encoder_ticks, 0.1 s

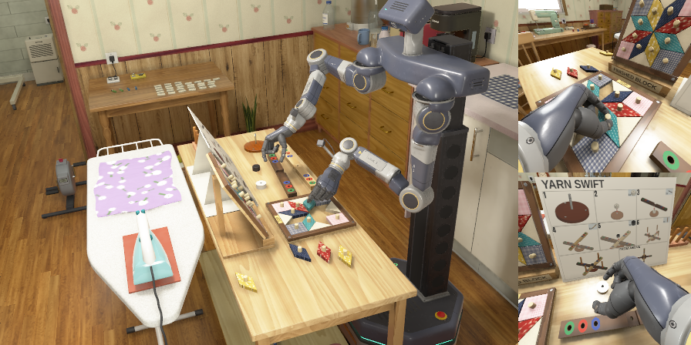R joints 70 89 -115 119 -155 42 -55, 491 -210 122, 28 50 -82, 87 -50 0, 31, tips 15 15 124, 15 78 125, 6 43 74, -10 40 66, -22 39 59. L joints -26 8 -34 100 -50 -97 123, 424 9 44, 57 -21 -79, -46 -88 -9, 2, tips 14 -33 124, 16 -56 126, 7 -45 63, -11 -43 56, -22 -42 51. Torso joints 565. Base. Camera 1001 1509 1010, -22 -86 -47, -96 29 -7
2841,3064,737,3397,280,2523,1426,31,15,15,124,15,78,125,6,43,74,-10,40,66,-22,39,59,1755,2140,1657,3182,1474,941,3446,2,14,-33,124,16,-56,126,7,-45,63,-11,-43,56,-22,-42,51,565,0,0,2048

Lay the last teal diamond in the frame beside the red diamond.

2841,3064,737,3397,280,2523,1426,31,15,15,124,15,78,125,6,43,73,-10,40,65,-21,40,59,1772,2121,1673,3201,1511,973,3451,0,17,-46,120,18,-42,120,7,-45,63,-11,-44,55,-22,-42,51,565,0,0,2048
